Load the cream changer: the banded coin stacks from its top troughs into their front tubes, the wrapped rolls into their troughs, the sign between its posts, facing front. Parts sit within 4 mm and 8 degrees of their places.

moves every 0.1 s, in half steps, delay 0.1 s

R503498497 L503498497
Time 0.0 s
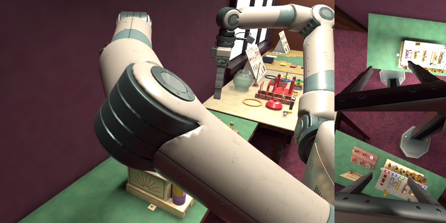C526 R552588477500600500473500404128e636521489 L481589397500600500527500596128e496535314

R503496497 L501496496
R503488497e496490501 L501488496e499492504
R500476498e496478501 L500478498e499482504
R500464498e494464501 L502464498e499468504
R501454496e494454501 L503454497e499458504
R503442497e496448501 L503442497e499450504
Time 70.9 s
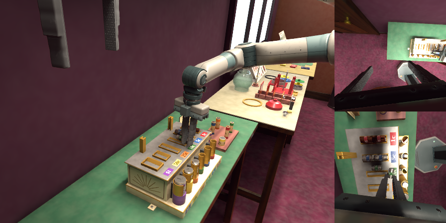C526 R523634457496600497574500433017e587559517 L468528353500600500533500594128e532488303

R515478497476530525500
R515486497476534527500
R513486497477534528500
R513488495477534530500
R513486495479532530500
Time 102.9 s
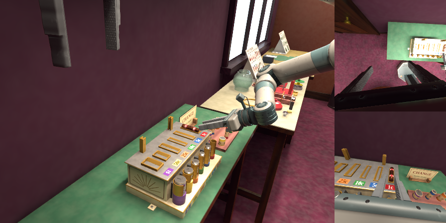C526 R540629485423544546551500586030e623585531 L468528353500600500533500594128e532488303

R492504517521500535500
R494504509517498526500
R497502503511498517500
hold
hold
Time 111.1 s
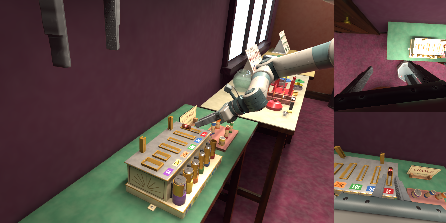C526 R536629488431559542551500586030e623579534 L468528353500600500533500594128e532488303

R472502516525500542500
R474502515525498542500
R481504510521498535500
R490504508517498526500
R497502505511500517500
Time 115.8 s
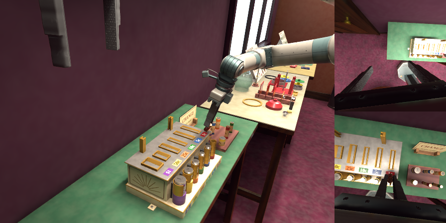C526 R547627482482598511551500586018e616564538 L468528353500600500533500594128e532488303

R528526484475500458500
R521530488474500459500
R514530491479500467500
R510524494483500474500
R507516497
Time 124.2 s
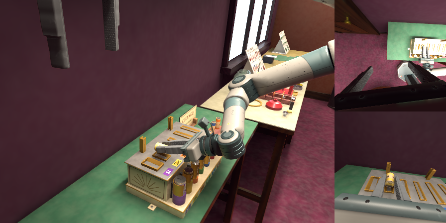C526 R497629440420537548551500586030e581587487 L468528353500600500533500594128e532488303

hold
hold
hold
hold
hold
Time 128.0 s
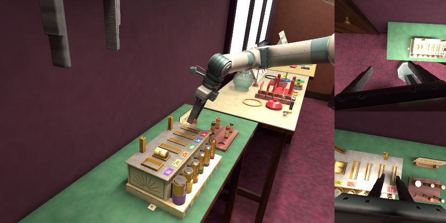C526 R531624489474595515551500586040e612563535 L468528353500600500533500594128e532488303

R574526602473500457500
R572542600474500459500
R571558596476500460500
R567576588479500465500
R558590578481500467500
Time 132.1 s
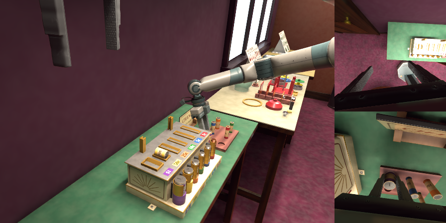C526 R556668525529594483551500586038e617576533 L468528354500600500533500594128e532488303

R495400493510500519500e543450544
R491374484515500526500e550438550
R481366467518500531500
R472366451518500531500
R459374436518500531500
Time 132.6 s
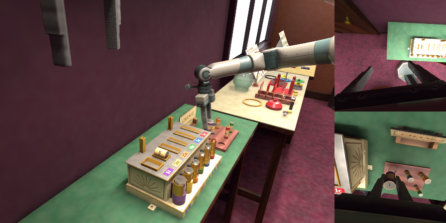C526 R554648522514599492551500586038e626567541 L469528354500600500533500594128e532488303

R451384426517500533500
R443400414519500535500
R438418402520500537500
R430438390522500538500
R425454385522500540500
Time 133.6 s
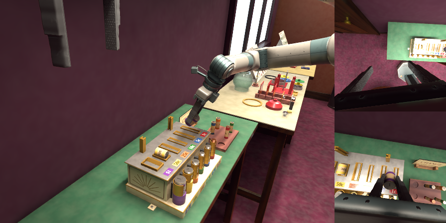C526 R526623483465591522551499586038e609566533 L468528354500600500533500594128e532488303

R422496378520500539500
R422496380520498539500
R422496380522498540500
R422498380522500538500
R422498380522500538500
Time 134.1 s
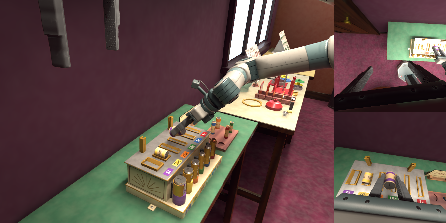C526 R510623458442574534551500586038e590574513 L468528353500600500533500594128e532488303

R422500380522500538500
R423502383522498540500
R430508392524498540500
R439516405524498540500
R457524433521500533500
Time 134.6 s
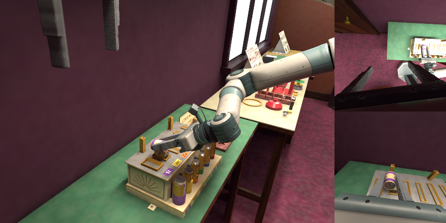C526 R493624435426550544551500586038e576580486 L468528353500600500533500594128e532488303

R478528462517500526500
R492520488
R500512500504498509500
hold
hold
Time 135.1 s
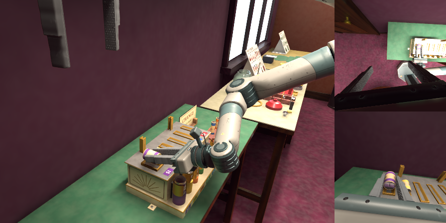C526 R489629428419535548551500586038e575585472 L468528353500600500533500594128e532488303

hold
hold
R504496501
hold
R507496504
hold
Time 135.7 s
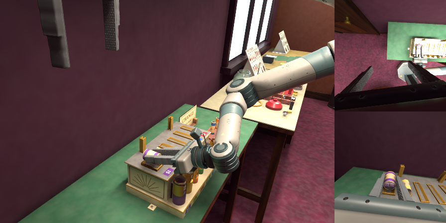C526 R489629428419534547551500586038e575586472 L468528353500600500533500594128e532488303

hold
hold
hold
R504504501
R504512501
R504520501
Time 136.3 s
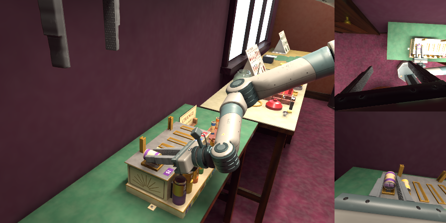C526 R489630428419534547551500586038e575586473 L468528353500600500533500594128e532488303

R502520500500502500510
R502514502500502500509
hold
hold
hold
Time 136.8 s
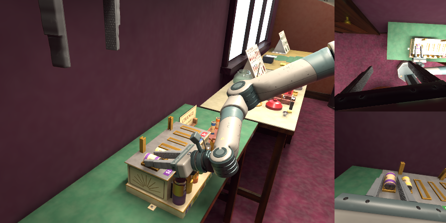C526 R489633428419534548551500586047e576588471 L468528353500600500533500594128e532488303

hold
hold
R504498501
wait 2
R508466502495500493500
R515438507491500484500e485458531
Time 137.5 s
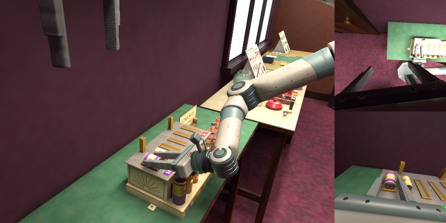C526 R489634428419534548551500586047e576588471 L468528353500600500533500594128e532488303

R536426532485500474500
R562440561481498467500
R583462590478500462500
R594476605478500462500
R598488612478500462500
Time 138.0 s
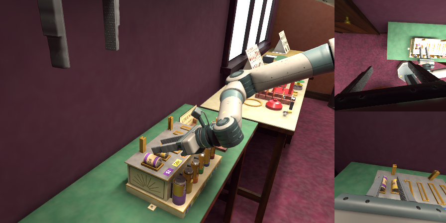C526 R497623436427552543551500586047e577580486 L468528353500600500533500594128e532488303

R602492613478500462500
R602494613478500462500
R602494613478502460500
R602494613478502460500
R602494615476502460500
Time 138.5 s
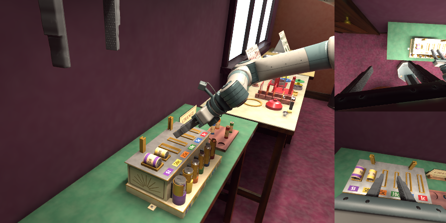C526 R516621458444576533550500586047e591575512 L468528353500600500533500594128e532488303

R602496615476500460500
R602498615476500460500
R602500613476500462500
R602504613478502462486
R603510611478502462500
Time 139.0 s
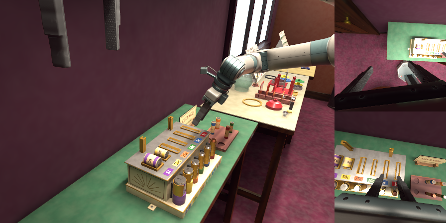C526 R536621481467592519550500586047e612567534 L468528353500600500533500594128e532488303

R601516610478500462500
R601522608478500462500
R599530608478500462500
R598538605479500465500
R596548603479500465500
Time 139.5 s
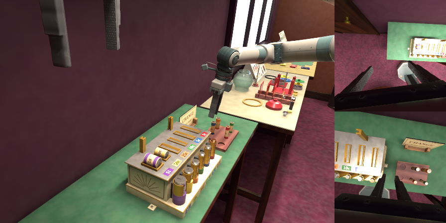C526 R556625504493600504551500586033e634560546 L468528354500600500533500594128e532488303

R593558598481500465500
R590566596481500467500
R581578587483500467500
R571584577482500469500
R552580554485500474500
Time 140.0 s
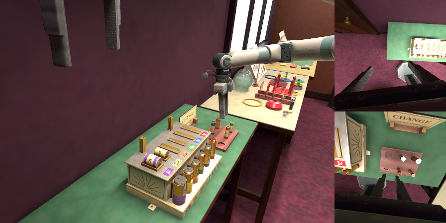C526 R574637524517598490551500586033e646559549 L468528354500600500533500594128e532488303

R532568532490500481500
R515544514
hold
R502506500500500498500
R502500498
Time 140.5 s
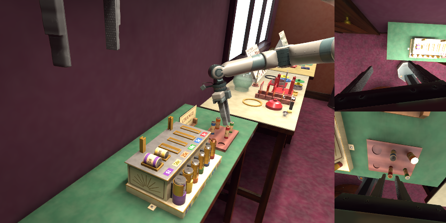C526 R581650531529594482551500586033e644564548 L468528354500600500533500594128e532488303

hold
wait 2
R500498498
R499498496
hold
hold
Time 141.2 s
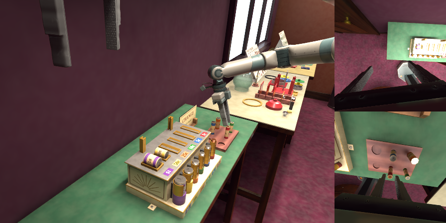C526 R581650531530594483551500586033e644565547 L468528354500600500533500594128e532488303

R500498498
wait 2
R502518498
R502538498
R502556498
R500560498e480524487
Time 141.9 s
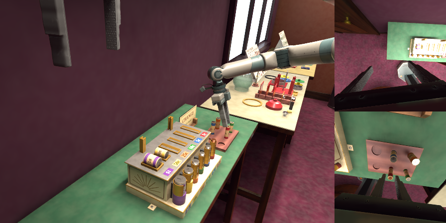C526 R581653531530594482551500586033e643566547 L468528354500600500533500594128e532488303

R500558498
R500550498
R502532498
R502516498
hold
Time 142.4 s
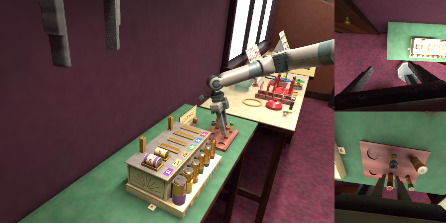C526 R581664531530594482551500586033e641570545 L468528354500600500533500594128e532488303

R502500498502500500467
hold
hold
hold
hold
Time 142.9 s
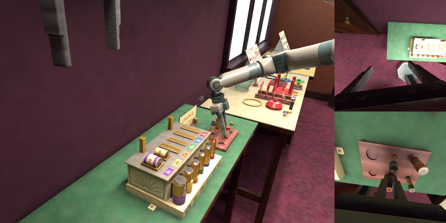C526 R581665531530594483551500586019e641570545 L468528354500600500533500594128e532488303

hold
R500468498501500504500
R498438498506500510500
R492410492512500521500
R481398484517500533500
R466404470522500540500
R451416461525500542500
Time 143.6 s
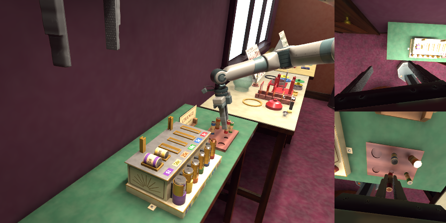C526 R579654530520597489551499586019e648564548 L468528354500600500533500594128e532488303

R439430452525500544500
R432438448525500544500
R430440448525500544500
R430442448525500546500
R432444448527500547500
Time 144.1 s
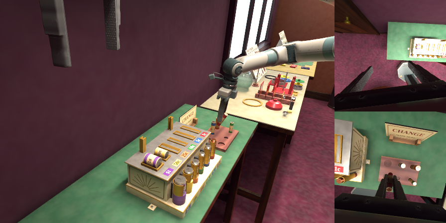C526 R567639522490599507551499586019e652560550 L468528354500600500533500594128e532488303

R432446448527500545500
R432450446527500545500
R430456446525500544500
R430464448525500546500
R430470448525500546500
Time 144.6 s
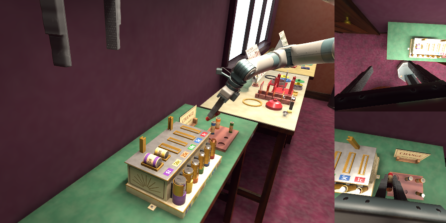C526 R553629512460588525551499586019e647565548 L468528354500600500533500594128e532488303

R430478446527500547500
R430484446527500547500
R430496446527500545500
R430504448527500545500e449576444
R437514451527500545500e456576441
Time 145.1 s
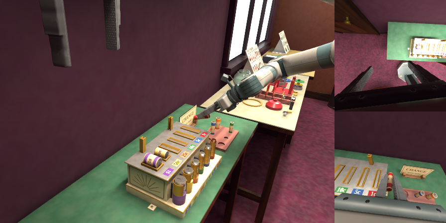C526 R538626501435566539551500586019e637578540 L468528354500600500533500594128e532488303

R446520457527498545500
R464524469522498538500
R482524482516498528500
R495516493511500517500
hold
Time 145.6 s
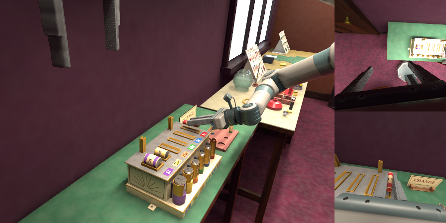C526 R528630493421538547551500586019e631592530 L468528353500600500533500594128e532488303

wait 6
R504496501
hold
hold
R502498500
hold
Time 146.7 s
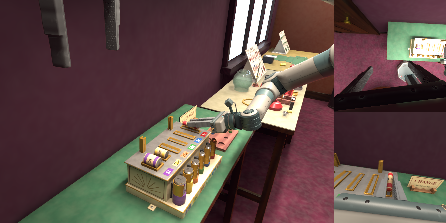C526 R528632493419534548551500586019e631594529 L468528353500600500533500594128e532488303

hold
R502504498500500502500
R502512498
R502518498
R502516498500498500510
R502512498
hold
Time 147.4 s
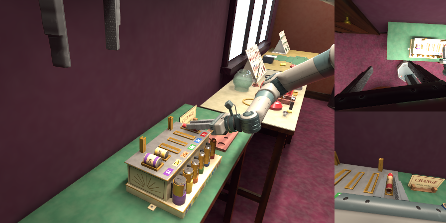C526 R528634493419534548551500586029e632595528 L468528353500600500533500594128e532488303

R504502501500500500500
hold
hold
hold
R506478501494500490500
R513460507488500479500
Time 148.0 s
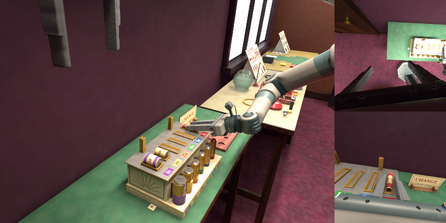C526 R528635493419534548551500586029e632595528 L468528353500600500533500594128e532488303

R524454522482500469500
R535462538478500462500
R544476553476500460500
R546486559475500458507
R548494562473500457500
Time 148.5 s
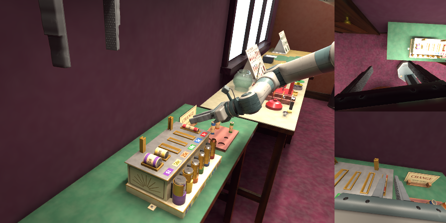C526 R532628499428555543551500586029e634584536 L468528353500600500533500594128e532488303

R548500562473500455500
R548506560473500455500
R547512555473500455500
R545516555473500457500
R546518553473500457500
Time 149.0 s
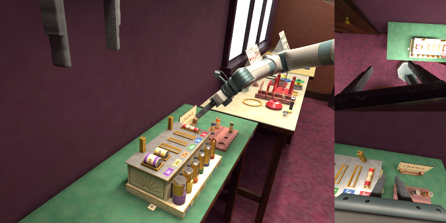C526 R541629511449580531551499586036e641569545 L468528354500600500533500594128e532488303

R546520553473500457500
R546520553475500458500
R546522553475500456500
R546524551475500456500
R544524553473500455500
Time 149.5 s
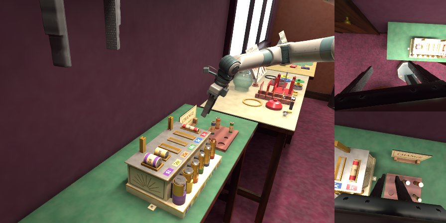C526 R550634523476596514551500586036e644561548 L468528354500600500533500594128e532488303

R544524551473500457500
R544526551475500458500
R544528551475500458500
R543536548475500458500
R538542543476500460500
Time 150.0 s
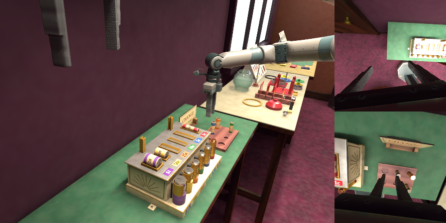C526 R559640534507600496551500586036e638560547 L468528354500600500533500594128e532488303

R530548533481500467500
R520546521487500475500
R512534511
hold
R506504501500500498500
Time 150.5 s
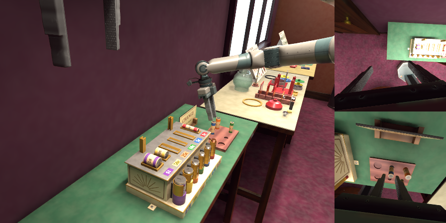C526 R564649540528594483551501586036e628565543 L468528354500600500533500594128e532488303

hold
hold
hold
hold
R500498498
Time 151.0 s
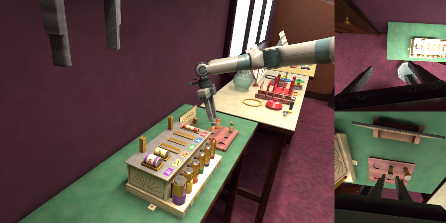C526 R564649541529594483551500586036e627565542 L468528354500600500533500594128e532488303

R498498498
hold
hold
hold
R502518498
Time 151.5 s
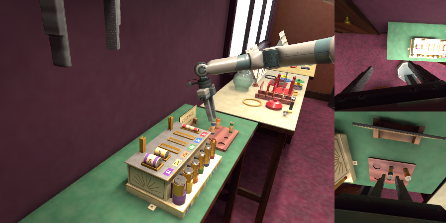C526 R564650541529594483551500586036e627565542 L468528354500600500533500594128e532488303

R502540498
R503558497
R502564498e480526481
R502560498
R502550498
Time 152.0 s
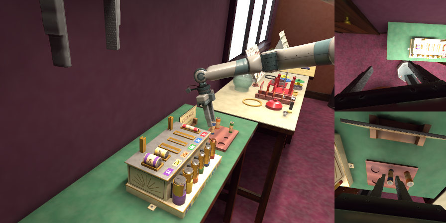C526 R564659541530594483551500586036e625569540 L468528354500600500533500594128e532488303

R502532498
R502516498
hold
R502500498500500500464
hold
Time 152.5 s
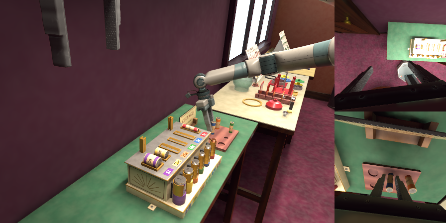C526 R564664541529594483551500586036e624572538 L468528354500600500533500594128e532488303

hold
hold
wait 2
R500468498503500505500
R499438496506500511500
R493406486513500523500
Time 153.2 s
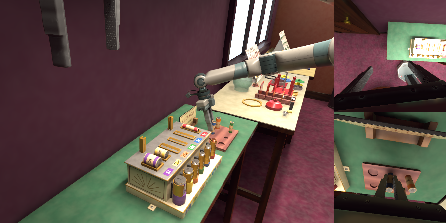C526 R564663541529594484551499586021e624571539 L468528354500600500533500594128e532488303

R483390474517500533500
R471394453522500540500
R457404435524500542500
R447416423525500544500
R440422417525500544500
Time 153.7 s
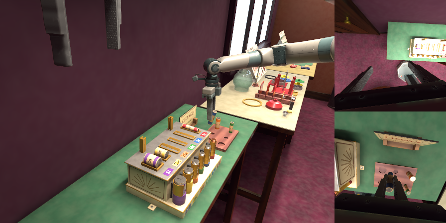C526 R559644533505600498551499586021e638562547 L469528354500600500533500594128e532488303

R441428415525500544500
R441434413525500544500e486498497
R443442414525500544500
R443450414525500544500
R441460415525500544500
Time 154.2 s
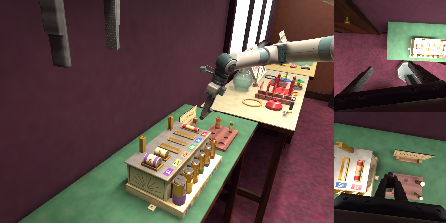C526 R546631517474595516551499586021e639561547 L468528354500600500533500594128e532488303

R441468415525500546500
R441478415525500546500
R442484418527500547500
R444492418527500545500
R444498418527500545500
